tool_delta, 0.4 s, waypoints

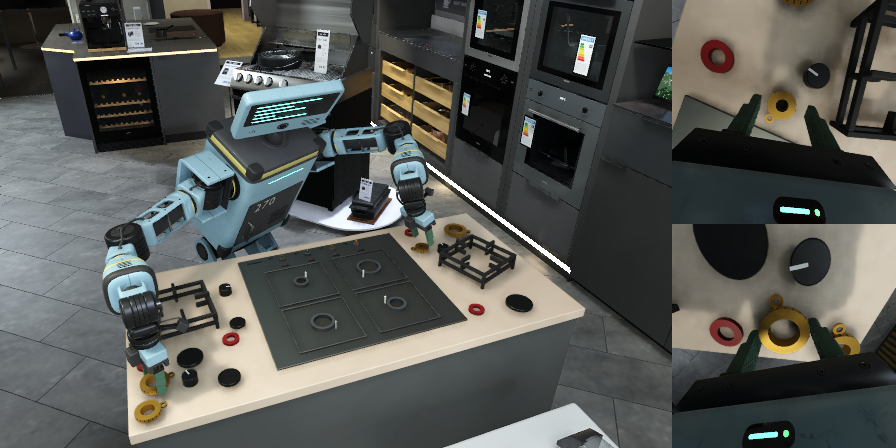R -429 919 886, -1 100 0, 66 0 -75, 66. L 288 888 1484, 28 94 19, 58 -1 -81, 62. Base. Camera 1812, 0 49 87, 100 0 0

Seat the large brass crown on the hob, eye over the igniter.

R528506462500500509487 L500500500 B500500500
